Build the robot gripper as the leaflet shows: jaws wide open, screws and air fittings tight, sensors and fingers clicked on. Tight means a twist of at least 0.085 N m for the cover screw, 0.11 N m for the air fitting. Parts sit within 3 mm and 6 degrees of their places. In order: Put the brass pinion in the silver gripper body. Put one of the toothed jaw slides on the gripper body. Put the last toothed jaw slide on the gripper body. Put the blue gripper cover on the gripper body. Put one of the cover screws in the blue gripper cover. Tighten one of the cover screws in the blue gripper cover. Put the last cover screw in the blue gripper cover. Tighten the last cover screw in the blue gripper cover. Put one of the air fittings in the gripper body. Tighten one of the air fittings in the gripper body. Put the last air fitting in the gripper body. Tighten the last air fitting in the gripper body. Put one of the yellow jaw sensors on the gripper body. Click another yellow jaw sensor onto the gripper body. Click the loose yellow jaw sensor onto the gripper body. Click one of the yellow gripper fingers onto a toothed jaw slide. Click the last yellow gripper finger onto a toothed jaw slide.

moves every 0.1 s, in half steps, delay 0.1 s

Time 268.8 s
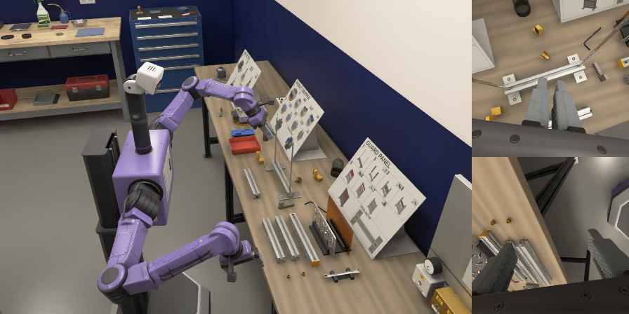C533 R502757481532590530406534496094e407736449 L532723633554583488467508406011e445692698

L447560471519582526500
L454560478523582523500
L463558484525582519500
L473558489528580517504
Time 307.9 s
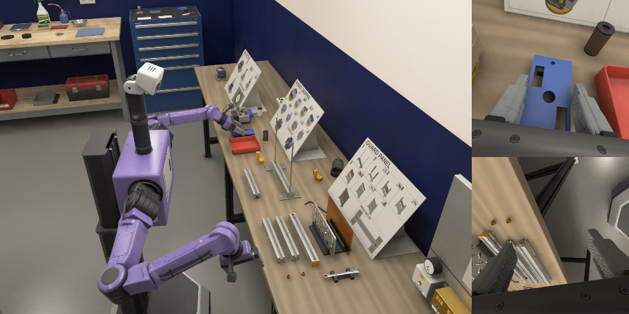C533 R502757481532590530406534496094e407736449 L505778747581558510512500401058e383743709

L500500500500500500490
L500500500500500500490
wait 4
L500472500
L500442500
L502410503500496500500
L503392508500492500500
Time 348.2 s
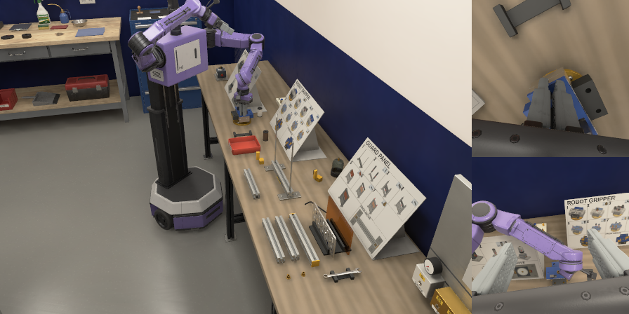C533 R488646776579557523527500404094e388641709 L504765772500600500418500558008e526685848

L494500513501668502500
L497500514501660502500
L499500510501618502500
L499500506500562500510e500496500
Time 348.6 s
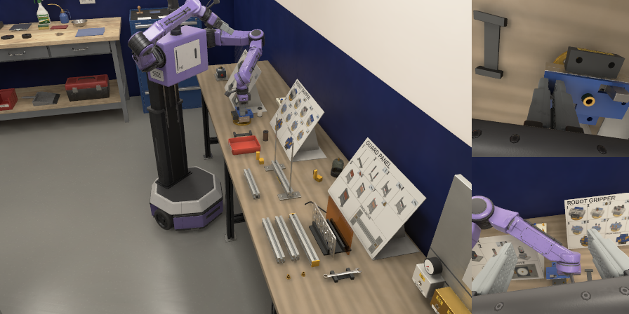C533 R488646776579557523527500404094e388641709 L503765773500600500493500600008e526679848

L500500500500480500506
L500500493500412500500
L502500489500366500500
L504500488502344499500
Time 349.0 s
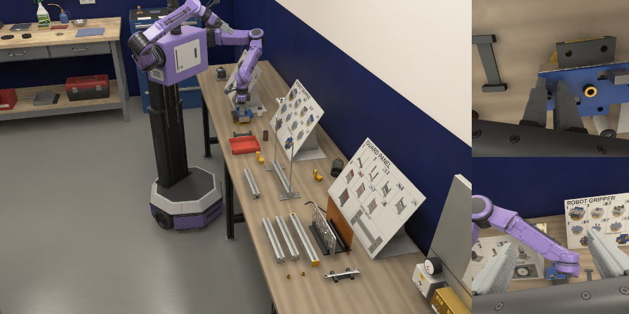C533 R488645776579557523527500404094e387641708 L503765774500600500504500600014e526679848

L507500488500336500500
L508500490500332500500e499536503
L512500492500332500500e500538507
L513500494500332500500e501536512
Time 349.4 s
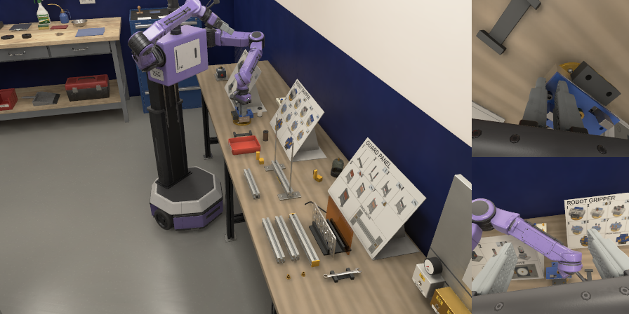C533 R488646776579557523527500404094e387641708 L504765772500600500428500570014e526684848

L513500498500332500500e499534510
L513500498500340500500e500530514
L510500501500382500500e499524510
L506500501500438500485
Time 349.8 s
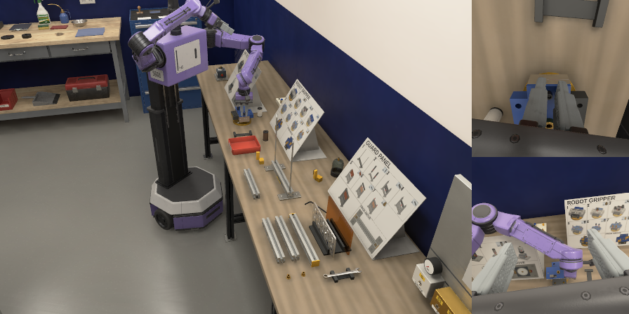C533 R488646776579557523527500404094e388641709 L506765771499600500401499488014e526689850

L500500500499520498500
L493500500502588499500
L488500501502634499500
L487500502500656500500
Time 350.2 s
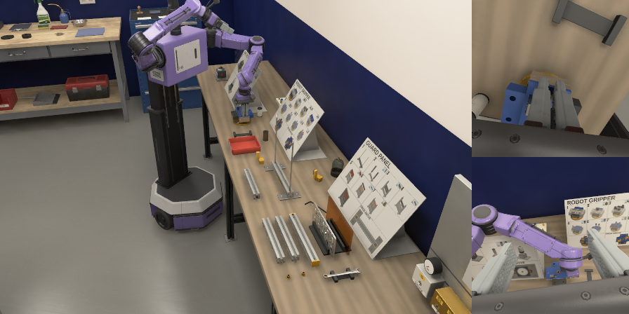C533 R488646776579557523527500404094e388641709 L506765771500600500403500477008e526690850

L487500506500664500500e500474493
L488500508500666500500e500470493
L491500511500668500500e501472497
L492500513500668500500
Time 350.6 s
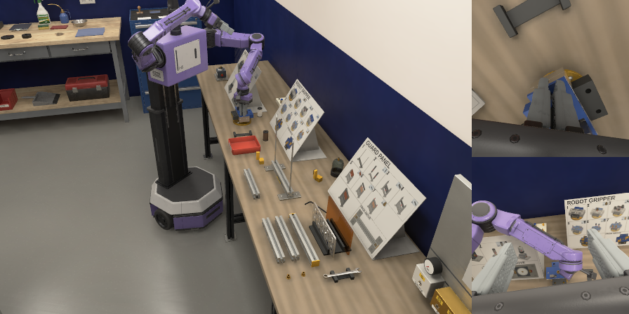C533 R488645776579557523527500404094e388641709 L504765772500600500418500558008e526685848

L496500515500668500500
L498500516500660500500
L501500512503618501500
L502500506502570499500
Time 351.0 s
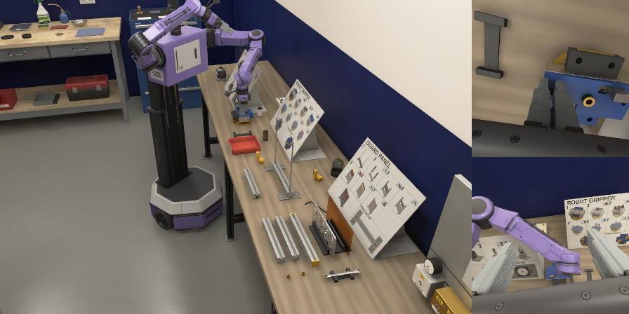C533 R488646776579557523527500404094e388641709 L503765773500600499493501600008e526680848

hold
L501500502
hold
hold
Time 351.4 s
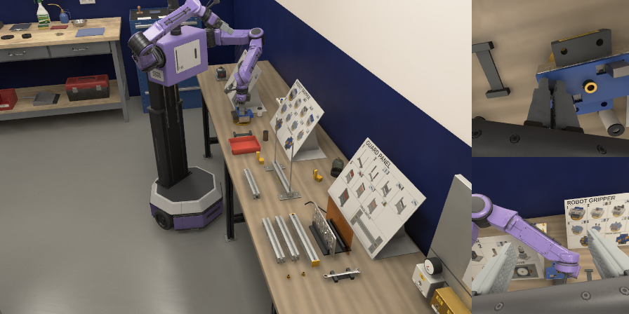C533 R488646776579557523527500404094e388641709 L503765774500600500523500597008e526678848

L499500496500450500510
L500500493500400500506e502524499
L502500489500358500500
L504500488500340500500
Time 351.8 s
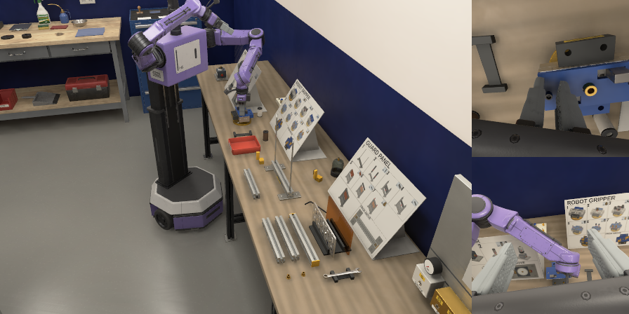C533 R488646776579557523527500404094e388641709 L503765774500600500505500600017e526679848

L507500488500336500500
L508500490500334500500
L511500491500332500500
L513500494499332498500e501536512
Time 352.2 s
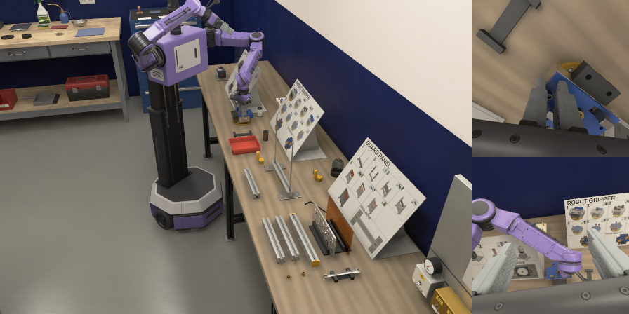C533 R488646776579557523527500404094e387641708 L504765772500600501428499570014e526684848

L512500497500332500500e501536516
L513500498499340498500e500536514
L510500501500382500500
L506500501500438500485
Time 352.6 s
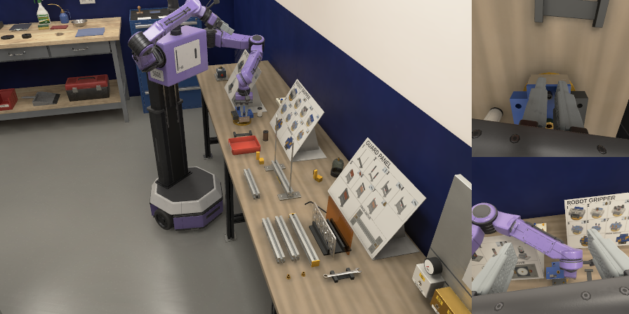C533 R488646776579557523527500404094e388641709 L505765771500600500400500499014e526689850

L498500501500520500500
L493500500500588500500
L488500501500634500500
L487500502500656500500
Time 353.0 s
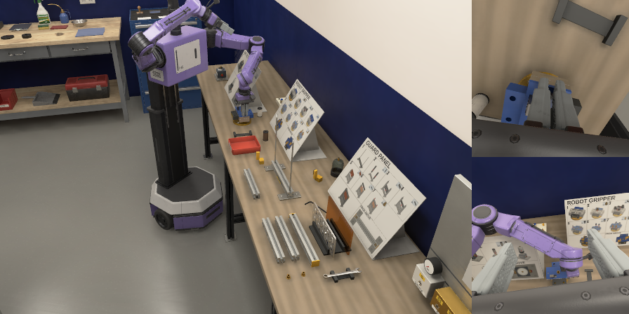C533 R488646776579557523527500404094e388641709 L506765771500600500403500477008e526689850

L487500506500664500500e499468488
L488500508500668500500e500470493
L491500511500668500500e501472497
L492500513500668500500e502474499
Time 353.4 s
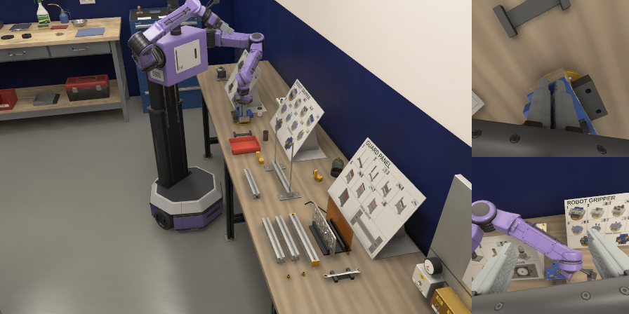C533 R488646776579557523527500404094e388641709 L504765771500600500412500548008e526684848

L496500515500668500500e499470498
L498500516500660500500e499470498
L501500512500618500500
L502500506502562499510
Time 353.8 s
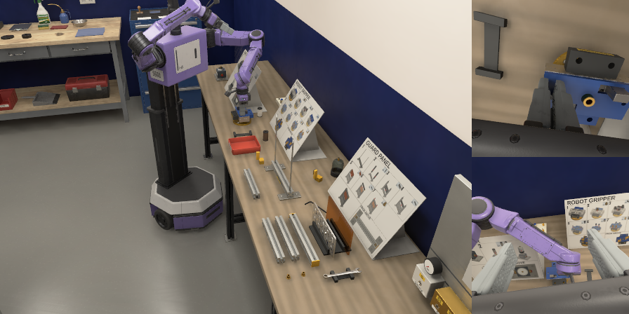C533 R488646776579557523527500404094e388641709 L503765773500600500493500600008e526680848

L502500499502480499506
L500500493502412499500
L501500487500366500500
L503500486500344500500
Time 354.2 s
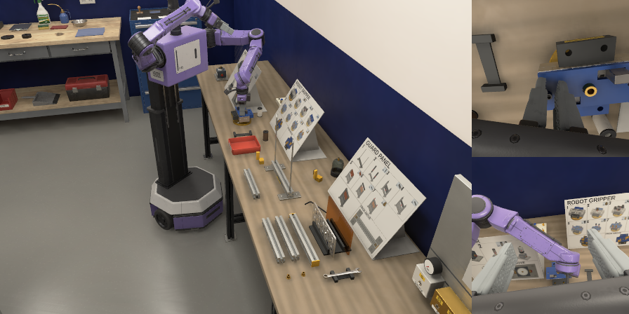C533 R488646776579557523527500404094e388641709 L503766774500600500504500600014e526679848

L507500488500336500500e501534504
L508500490500332500500e501538509
L512500492500332500500
L513500494499332498500
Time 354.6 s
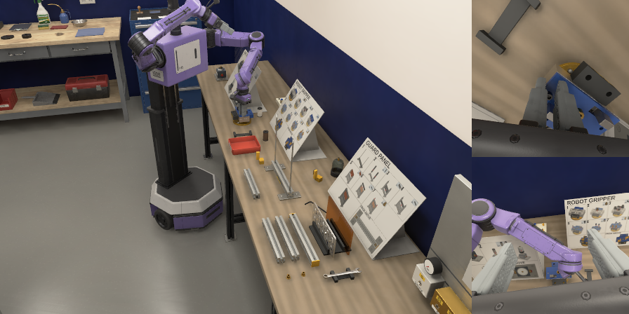C533 R488646776579557523527500404094e388641709 L504766772500600500437499577014e526684848

L513500498499332498500
L512500499499340498500
L510500501500382500500
L506500501500438500486
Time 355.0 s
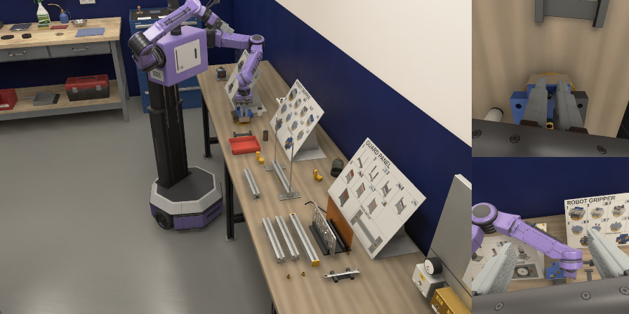C533 R488646776579557523527500404094e388641709 L506766771500600500401500488014e526689850

L500500500500518500500
L492500498500588500500e500486493
L488500501500634500500
L487500502500656500500
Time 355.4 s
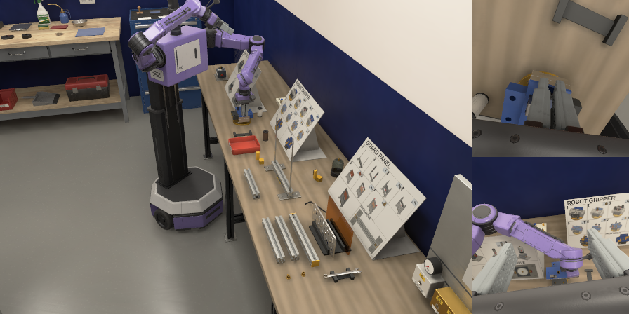C533 R488646776579557523527500404094e388641709 L506766771500600500405500470008e526689850

L486500504500664500500
L488500508500668500500
L489500509500668500500e501470497
L492500513500668500500e502476499
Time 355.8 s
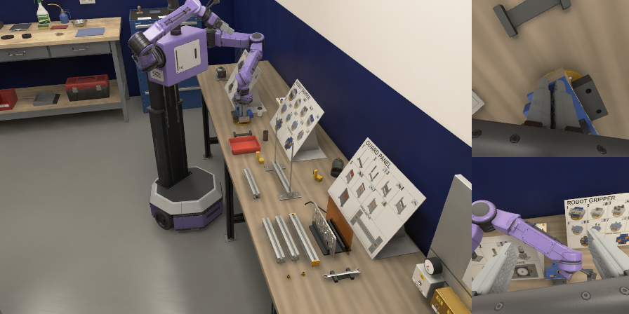C533 R488646776579557523527500404094e388641709 L504766772500600500418500558008e526684848

L494500513500668500500
L497500514500660500500
L499500510502618499500
L499500506502562499510
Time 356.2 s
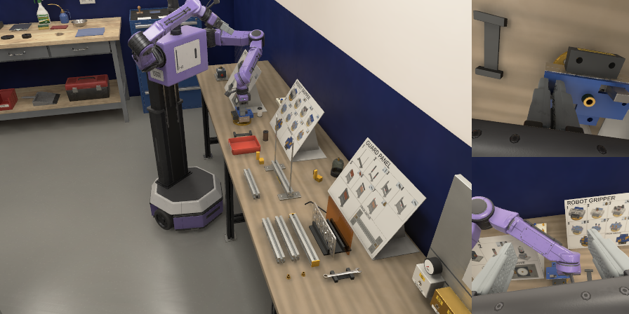C533 R488646776579557523527500404094e388641709 L503766773500600499493501600008e526680848

L499500498502480499506
L500500493500412500500
L502500489500366500500
L504500488500344500500
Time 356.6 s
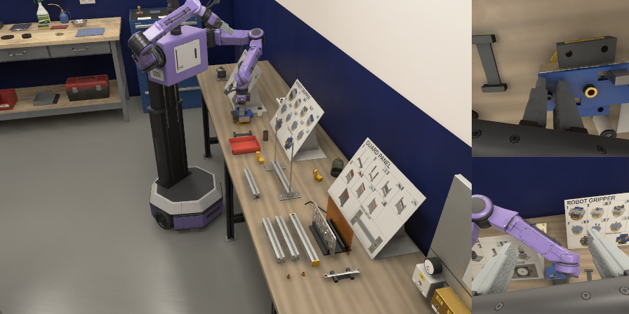C533 R488646776579557523527500404094e388641708 L503766774500600500512500599014e526679848

L507500488500336500500e501536504
L509500489500332500500
L512500492500332500500
L513500494500332500500
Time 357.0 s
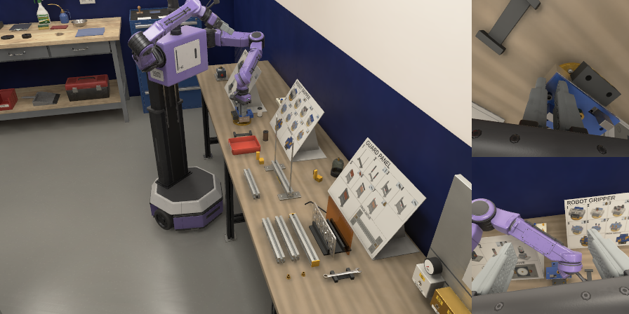C533 R488646776579557523527500404094e388641709 L503766772500600500437500577014e526684848

L513500498500332500500
L513500501499340498500
L510500501500382500500
L506500501500438500486
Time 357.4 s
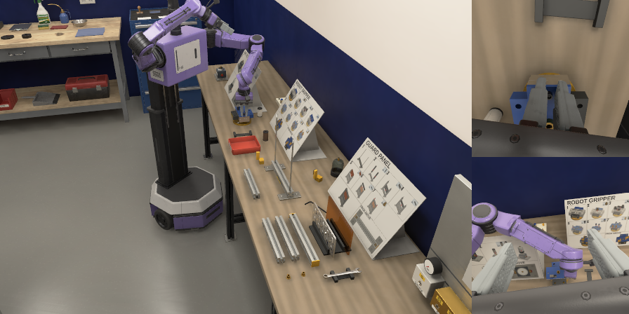C533 R488646776579557523527500404094e388641709 L506766771499600500401499488014e526688850

L497500499500518500500e500500500
L492500498499588498500
L490500499499636498500
L487500502500658500500
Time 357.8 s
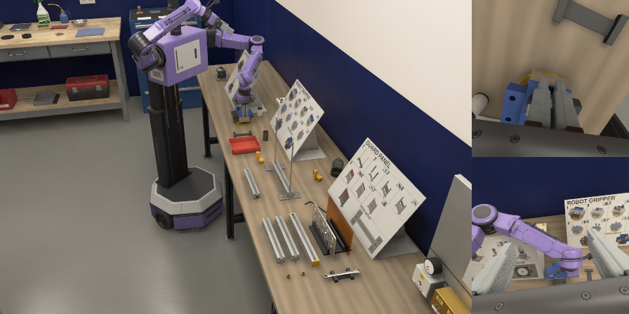C533 R488646776579557523527500404094e388641709 L506766771500600500403500477008e526689850

L486500504500664500500e499470488
L488500508500666500500e500470493
L489500509500666500500e501472497
L492500513501668502500e502474499
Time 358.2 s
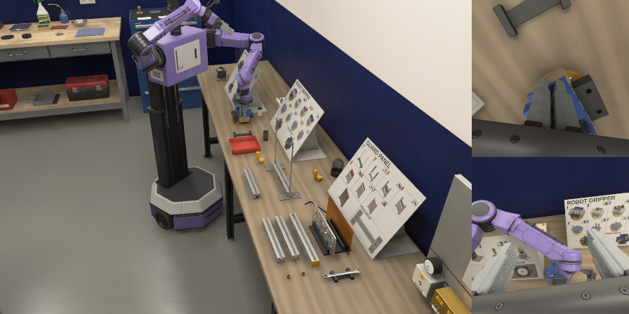C533 R488646776579557523527500404094e388642709 L504766772500600500418500558008e526684848

L494500513501668502500
L497500514500660500500
L499500510502618499500
L500500507502570499500
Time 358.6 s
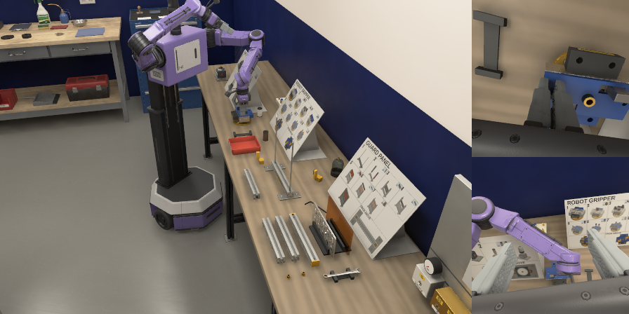C533 R488645776579557523527500404094e388641709 L503766773500600500493500600008e526680848

hold
hold
hold
hold
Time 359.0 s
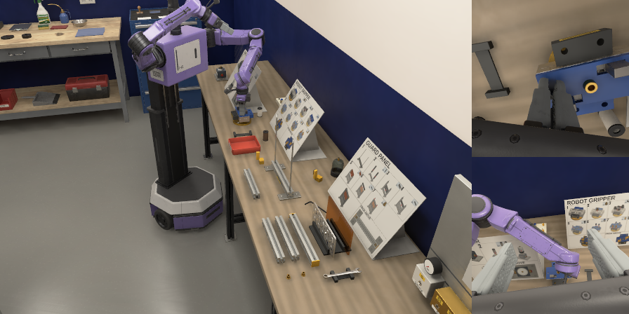C533 R488646776579557523527500404094e387641708 L503766774500600500523500597008e526678848

L498500497500450500510
L499500491500400500506
L499500488500358500500
L506498487500342500500
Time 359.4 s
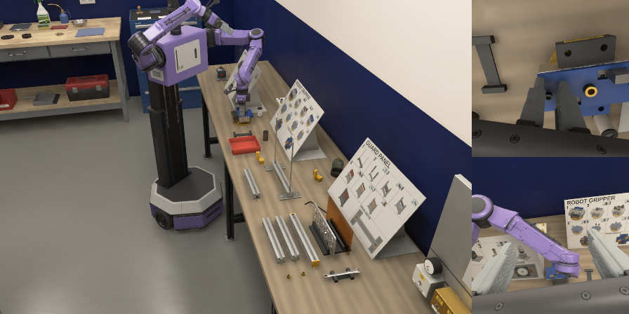C533 R488646776579557523527500404094e387641708 L503766774500600500505500600014e526679848

L507500488500336500500e501536504
L509498489500334500500
L512500492500332500500
L513500494500332500500
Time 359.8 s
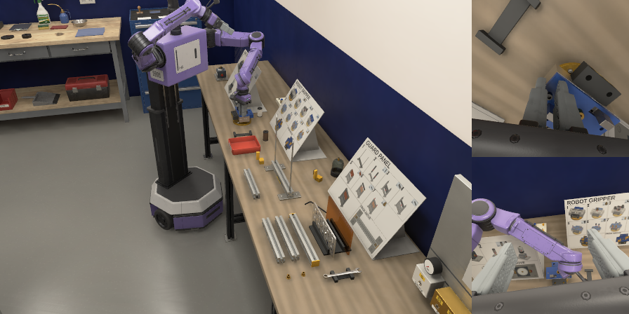C533 R488646776579557523527500404094e388641709 L504766772500600500428500570014e526684848

L513500498499332498500
L512500499499340498500
L508500502500380500500
L506500501500438500486
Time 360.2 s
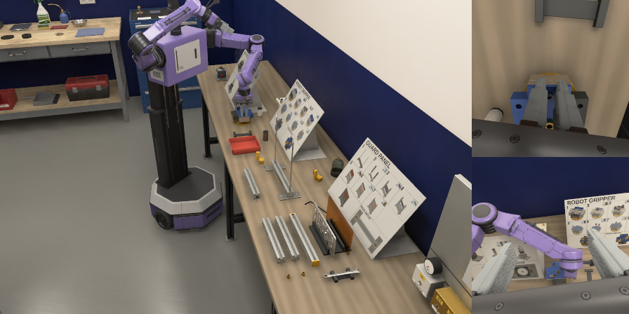C533 R488646776579557523527500404094e388641709 L506766771500600500401500488014e526688850

L498500501500518500500e499504498
L492500498500588500500
L490500499500634500500
L487500502500658500500
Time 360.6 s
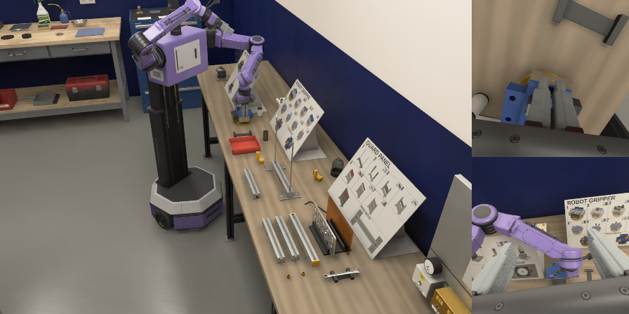C533 R488645776579557523527500404094e388641709 L506766771500600500403500477008e526689850

L486500504500664500500
L487500506500666500500
L489500509500668500500e501472497
L492500513501668502500
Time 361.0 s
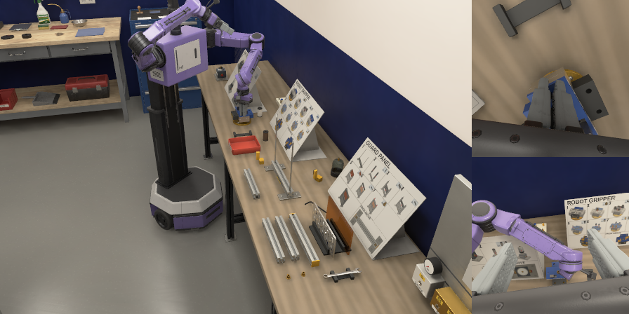C533 R488646776579557523527500404094e388641709 L504766772500600500418500558008e526684848

L494500513501668502500
L497500514501660502500
L499500510500618500500
L499500506500562500510
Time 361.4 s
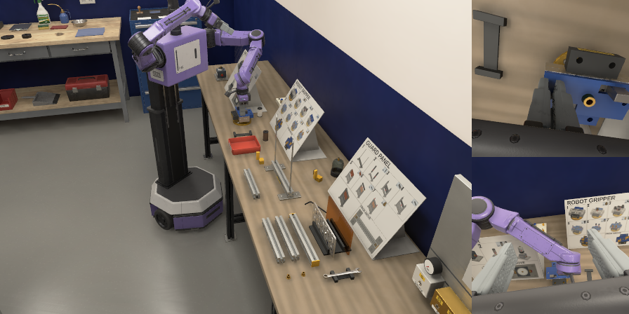C533 R488646776579557523527500404094e388641709 L503766773500600500493500600008e526680848

L499500498500480500506
L500500493502412499500
L502500489502366499500e502528499
L504500488500344500500
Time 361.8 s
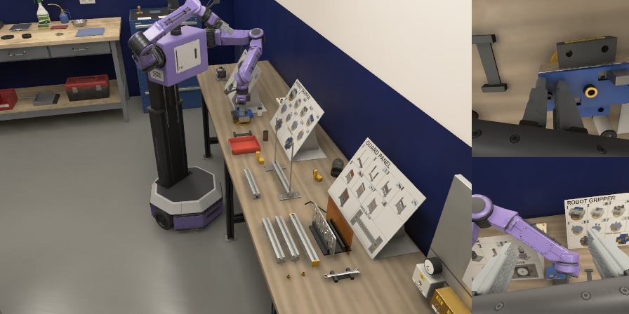C533 R488646776579557523527500404094e388641709 L503766774500600500504500600014e526679848

L507500488500336500500
L509500489500332500500
L512500492500332500500
L513500494500332500500
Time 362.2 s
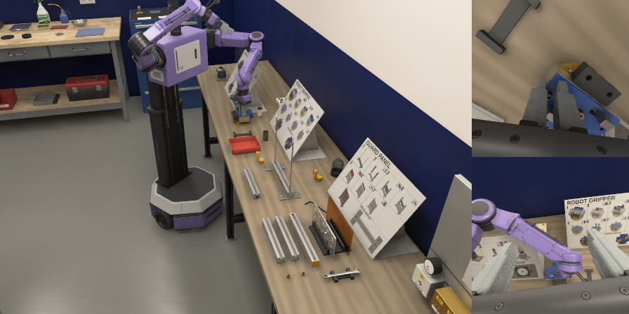C533 R488646776579557523527500404094e388642709 L504766772500600500428500570014e526684848

L513500498499332498500e500536514
L512500499499340498500
L510500501500382500500
L506500501500438500486
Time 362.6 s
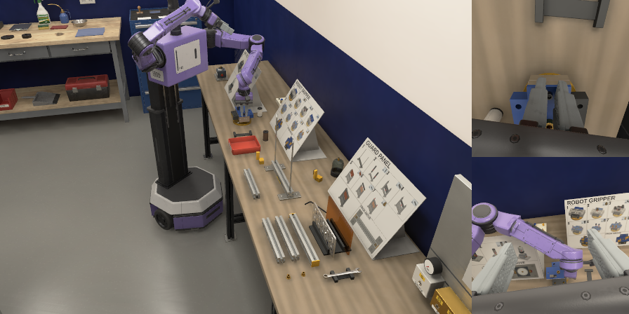C533 R488645776579557523527500404094e388641709 L506766771500600500401500488014e526689850

L499500498500520500500
L492500498500588500500
L488500501500634500500
L487500502500656500500
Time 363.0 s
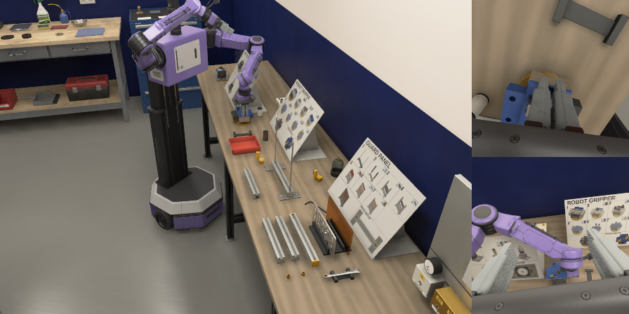C533 R488646776579557523527500404094e388641709 L506766771500600500403500477008e526689850

L486500504500664500500e501470494
L488500508500666500500e500470493
L489500509500668500500e501472497
L492500513501668502500e502472499
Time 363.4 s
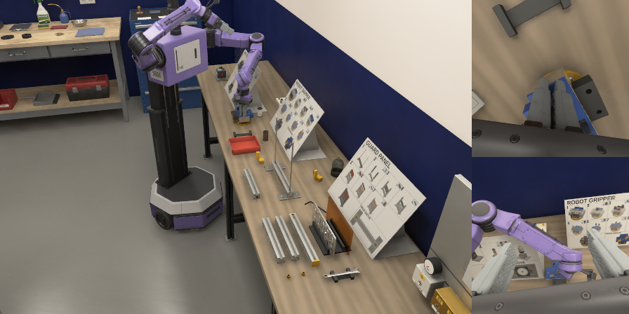C533 R488646776579557523527500404094e388641709 L504766772500600500418500558008e526684848

L494500513501668502500
L497500514501660502500
L499500510500618500500
L499500506500562500510
